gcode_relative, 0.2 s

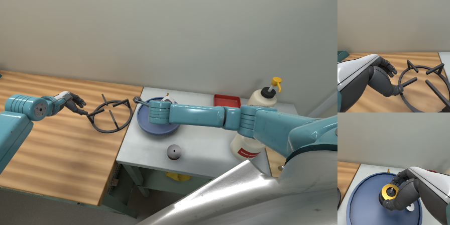R 504 -202 70, 39 17 -91, 40 -91 0, 45, tips 16 15 124, 24 75 125, 7 75 125. L 634 87 113, 2 -42 -91, -100 -4 0, 37, tips 15 -21 124, 21 -72 125, 4 -73 125. Base. Head -28 52. Camera 107 -35 607, 54 -29 -79, -47 -88 0

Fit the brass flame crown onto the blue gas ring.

T1 G91 G1 X0.0 Y0.1 Z-0.5 A0.0 B0.0 C0.0 S30.1
T1 M100 (thumb) -1.3 -9.1 2.1
T1 M100 (index) -0.2 4.6 1.3
T1 M100 (middle) 0.3 4.2 1.6
T2 G91 G1 X0.0 Y0.0 Z0.0 A0.0 B0.0 C0.0 S36.2
